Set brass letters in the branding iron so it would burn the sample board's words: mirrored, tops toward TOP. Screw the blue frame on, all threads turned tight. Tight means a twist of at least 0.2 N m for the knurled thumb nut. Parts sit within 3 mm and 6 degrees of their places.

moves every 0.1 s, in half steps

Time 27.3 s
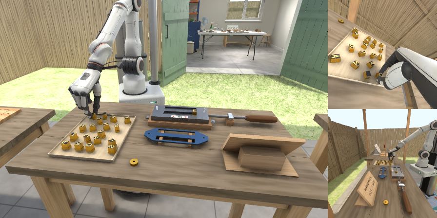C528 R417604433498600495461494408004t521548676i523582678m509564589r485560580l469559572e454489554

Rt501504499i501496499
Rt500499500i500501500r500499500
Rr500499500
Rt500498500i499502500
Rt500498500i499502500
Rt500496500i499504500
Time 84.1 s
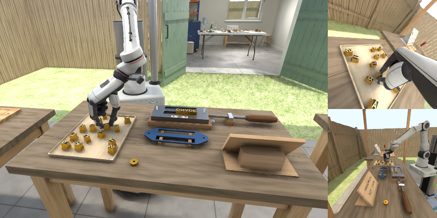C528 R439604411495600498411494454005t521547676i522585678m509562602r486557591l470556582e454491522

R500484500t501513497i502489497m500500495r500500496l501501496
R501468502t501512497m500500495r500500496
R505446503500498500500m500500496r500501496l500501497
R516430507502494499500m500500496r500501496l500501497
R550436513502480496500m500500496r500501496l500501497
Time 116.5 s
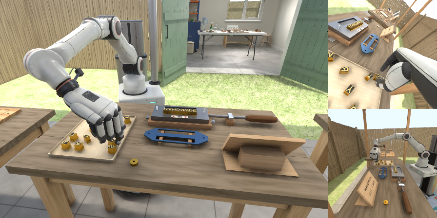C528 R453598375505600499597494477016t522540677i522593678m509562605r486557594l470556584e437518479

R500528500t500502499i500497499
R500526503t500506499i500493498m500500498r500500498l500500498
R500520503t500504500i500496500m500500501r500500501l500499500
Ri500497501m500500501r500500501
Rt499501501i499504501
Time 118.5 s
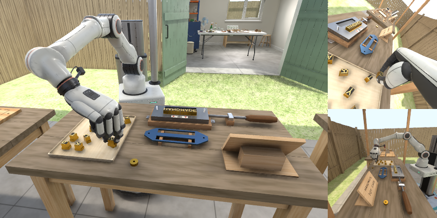C528 R454594376506600498596494474003t521550676i522588677m510562595r486558584l470558576e438515481

R560462546500532497500m500500496r499501496l500501497
R573476559500538497500m500500496
R581482565499542498500
R588486570497546497500m500501497r500502498l500501499
R592484572496548498500
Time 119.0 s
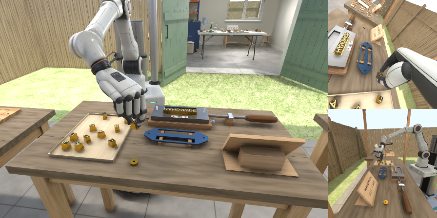C528 R474587391507600495581491441003t521551676i522588677m510563590r486559581l469559573e448496508

R590484570496548498500
R580488564497542497500
R562492550497532497500
R556494545499528498500
R549494540497526500500
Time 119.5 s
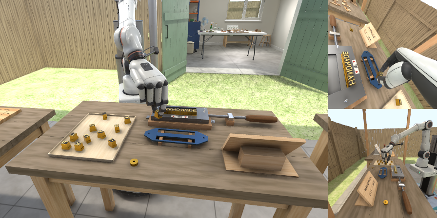C528 R494585406506599491554489416004t521551676i522588677m510563589r486560579l469560572e452489533

R540494532497522500500
R535496526499518498500
R532498526500516497500
R532498526500516500500
R532498526500518500500
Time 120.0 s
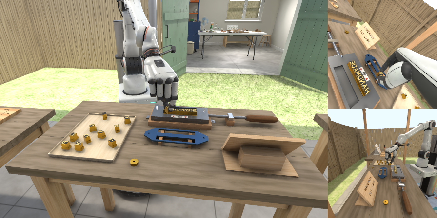C528 R504584413504599488538487408004t521551676i522588677m510563589r486560579l469560572e451489541

R533498527499518498500
R533498527499518498500
R535498526499518498500
R535500526500518500500
R533500527500518500500
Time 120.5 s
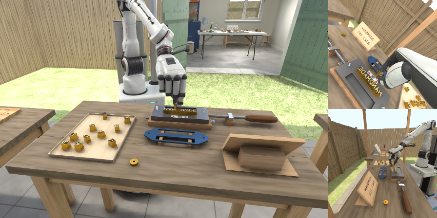C528 R514584420503599486522486403004t521551676i522588677m510563589r486560579l469560572e450489544

R536498527500520500500
R551500539497528500500
R568502550497536500500
R568504550497536500500t501511497i501489497r499501500
R556508542498530501500
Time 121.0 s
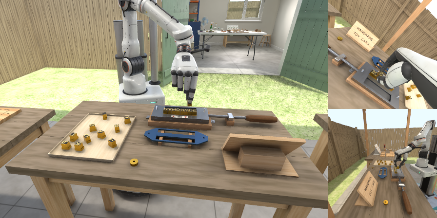C528 R529585431499599483495483402004t521551676i522588677m510563589r486560579l469560572e454489540

R532514526500518500500
R512518511
R498514501
hold
hold
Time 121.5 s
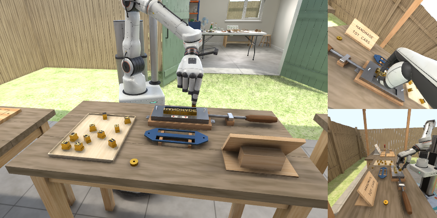C528 R533588434498598483487483402004t521551676i522588677m510563589r485560580l469560572e459489537

hold
hold
hold
R496498501
R494498500
hold
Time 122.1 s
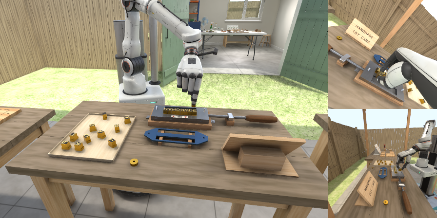C528 R533588434498599483487483402004t521551676i522588677m510563589r485560580l469560572e458489537

R497498500500502500500
hold
hold
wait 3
R501498504500502500500
R502496509500506500500
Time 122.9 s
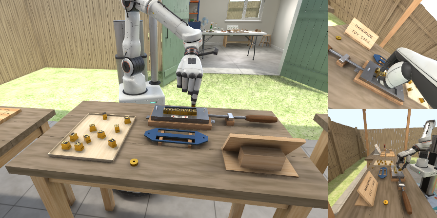C528 R533588435498599483485483403004t521551676i522588677m510563589r485560580l469560572e459489537

R504494507500508500500
R502498506500506500500
R503516503
R500532500
R500526500
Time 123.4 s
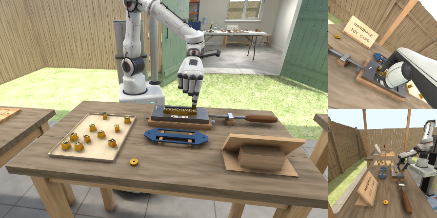C528 R534592436497599483482483403004t521551676i522588677m510563589r485560580l469560572e461490536

R498510501
R498502504
R498502507502500499500
R500502503506500498500
R497502497510500497500
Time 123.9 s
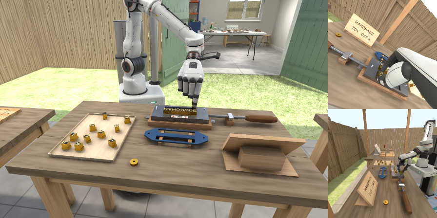C528 R534594436497599485481485403004t521551676i522588678m510563589r485560580l469560572e462490535

R498504494514500498500
R500504494514500498500
hold
hold
hold
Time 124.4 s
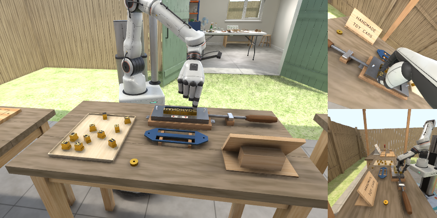C528 R535595436498600494481493402004t521551676i522588678m510563589r485560580l469560572e463490533

hold
Rt500508498i501491498
Rt500503499i500497499
Rt500499500i500501500
Rt500499500i500501500
Rt500498500i500502500
R497498500t500498500
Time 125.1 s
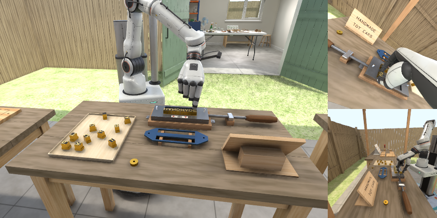C528 R535595436498600493481493402007t520549676i522590678m510563589r485560580l469560572e463490533

hold
Rm500500501r500500501l500500501
R498496501t501496500m500500503r501497504l500500504
R498486501t501496500i500499500m500498510r501497509l500498505
R493472501t501494500i500501500m500499507r501499506l501496508
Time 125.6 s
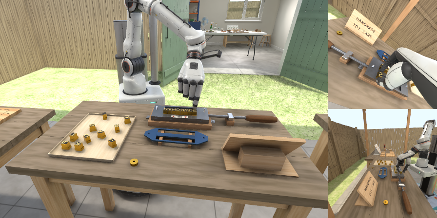C528 R535593436498600493481493402011t521544676i522591678m510562595r486557586l469558577e463490533

R468464490500496500500t501492500i500505500m499499510r500499504l501498505
R439464480500490500500t500493500m499500507r499500503l500500504
R409476472502486499500t500495500m499500507l501500502
R392490468502482499500r500500503l500500502
R384498464500480500500m500501503r500500503
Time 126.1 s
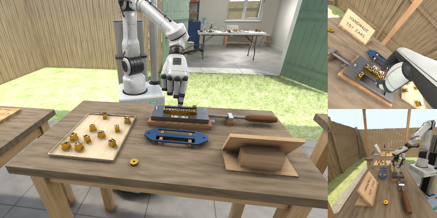C528 R514587429500600495494495400021t521536676i522597678m509561604r486557590l469557582e452489541

R381500461498480501500r500500503l501499502
R388500463497482500500r500500503
R398500468497484500500
R405500470498486501500
R412498472498486501500
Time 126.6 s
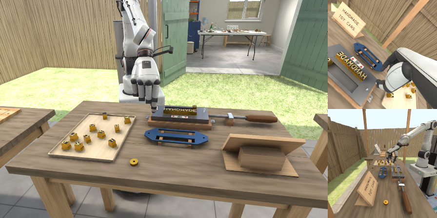C528 R486588419501600494510494401022t521536676i522597678m509562605r486557594l470556584e449489548

R420500476498488501500
R421500475498488501500
R421500475501486502500
R421500475501486502500
R420504476498486501500
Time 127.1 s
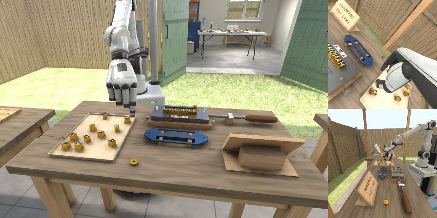C528 R465588412502600495523495403022t521536676i522597678m509562605r486557594l470556584e450489544

R414508473498486501500
R424516475498488501500
R446526482498492501500
R471530493500496503500
R492524499
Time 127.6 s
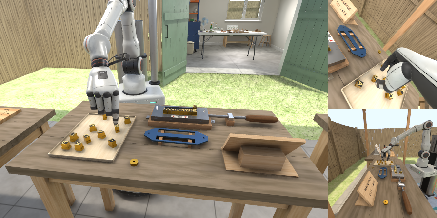C528 R450593407502600495530494405022t521536676i522597678m509562605r486557594l470556584e449489534

R498516501
hold
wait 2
R501498502
hold
hold
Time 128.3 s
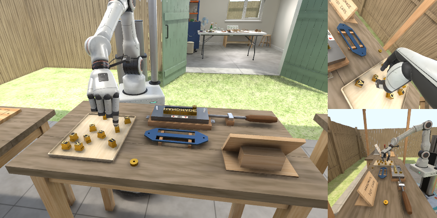C528 R450595407501600495530494405022t521536676i522597678m509562605r486557594l470556584e449489534

R504498502
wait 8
R498500501
hold
hold
hold
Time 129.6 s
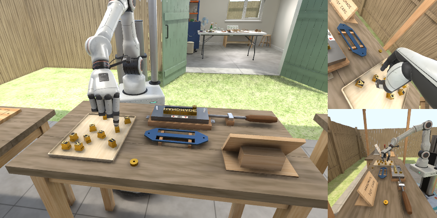C528 R450596407501600495530494405022t521536676i522597678m509562605r486557594l470556584e449489534

R498508504499498498500t500505500i499496500
R497520505
R497530505i500496500
R500532503
R500526503t501505499i501494499m500500498r500500498l500500499
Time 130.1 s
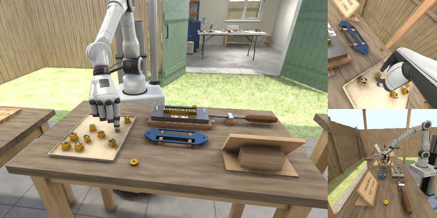C528 R450602408502600494531494405015t521541676i522593678m509562605r486557594l470556584e448490531

R498518501t500503500i500496500m500499500r499500500l500500501
R498508501t500503500i500496500r500500501
Rt500502501i500497501m500500501r500500501
Rt500503500i500496500
Rt500504500i500495500
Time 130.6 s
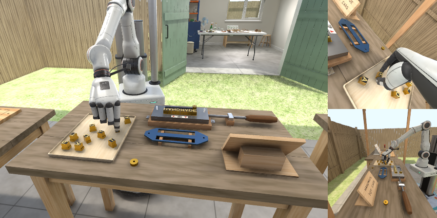C528 R450604408502600494531494405007t522546677i522587678m509562605r486557594l470556585e448490530

Rt499505500i500494500
Rt500502499i500497499l500500499
Rt500506498i501493498m500500498r500500497l501500498
Rt501511497i502489496m500499495r500500496l501500496
Rt501513496i502489496m500499495r500500496l501501496
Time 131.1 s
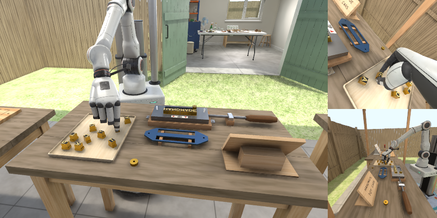C528 R450604408502600494531494405005t521547676i522584678m509562602r486557591l470556582e448490530

Rt501513496i502488496m500500495r500500496l501501496
R501486502m500500495r500500496l501501496
R501468502r500500496
R503442503m500500496r500501496l500501497
R511426507500502500500m500500496r500501496l500501497
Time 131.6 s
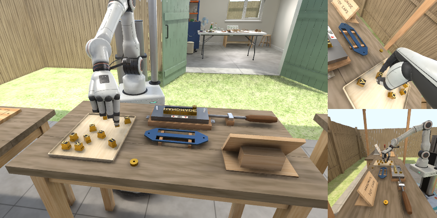C528 R451596408502600494531494405004t521547676i522584678m509562596r486557585l470557577e449489534

R538426515500506500500
R567438524499510498500m500500496r499501496l500501497
R578464531497512500500
R578484531497512500500t502513497m500501497r499502498l500501498
R580494530497512497500
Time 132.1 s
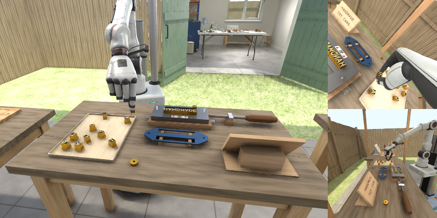C528 R469584415501600491521491403005t522547676i522584678m510562591r486559581l469559573e450489548

R577494527497512497500m500502498r500502499l500501499
R572496526499512498500
R570498527499512498500
R573500528497512497500
R576498528497512497500
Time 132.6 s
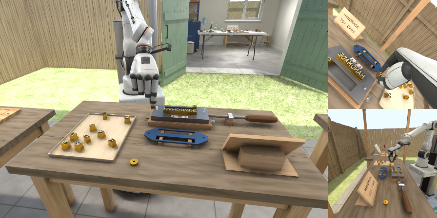C528 R489584422501599489510488401006t522548677i522584678m510564589r486560580l469560572e447489554

R576500528499512498500
R585498530497514500500
R600498536496518498500
R607498538496518498500
R600500536497516500500
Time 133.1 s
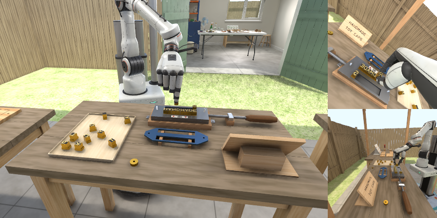C528 R515584431499599484495484401006t522548677i522584678m510564589r486560580l469560572e447489548

R588504531497514500500
R570508525499510498500
R544514515502506499500
R516518507
R501514502
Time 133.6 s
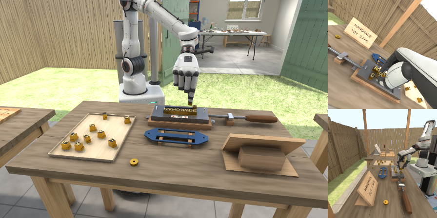C528 R529587436498599483488483402006t522547677i522584678m510564589r486560580l469560572e455489540

hold
hold
hold
hold
hold
R494498500
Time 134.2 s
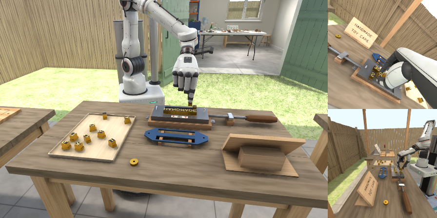C528 R529588436498599484488484402006t522547677i522584678m510564589r486560580l469560572e455489540

hold
R497498500
hold
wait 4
R500516500497504500500
R502532499497508500500
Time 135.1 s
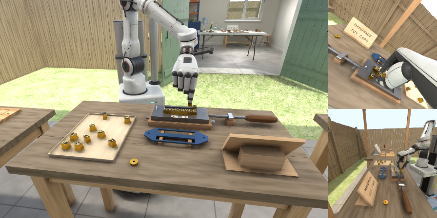C528 R529589436498599483487483402006t522547677i522584678m510564589r486560580l469560572e455489540

R502528499
R499510498
R497502503
R498500507
R498502504506500500500
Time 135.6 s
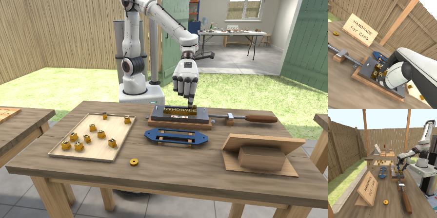C528 R529593436498598483485482403006t522547677i522584678m510564589r486560580l469560572e458489538

R497504497512500498500
R499504493514500498500
R500502494513500497500
R499502496
R499500498503500500500
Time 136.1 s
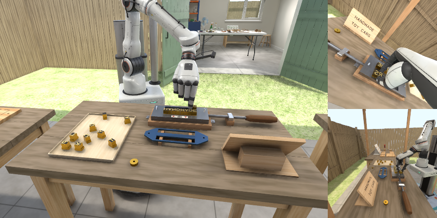C528 R529595435499600493484493402006t522547677i522584678m510564589r486560580l469560572e459489536

R498498501500500500500
hold
hold
Rt501510497i501491497r500501499
Rt500503499i500497499
